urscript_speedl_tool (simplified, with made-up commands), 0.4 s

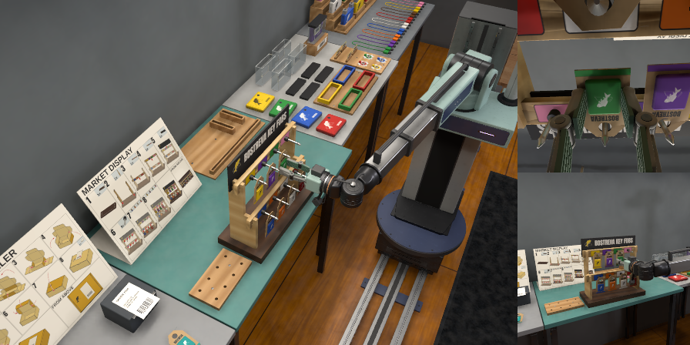R 97 1116 1217, -85 0 52, -52 0 -85, 35. Base. Camera 2148, 0 68 73, 100 0 0

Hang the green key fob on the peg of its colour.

speedl(in_tool([-0.001, 0.000, 0.000, 0.00, 0.00, 0.00]), a=5)
rq_move(135)
set_base([0.000, 0.000, 0.000])
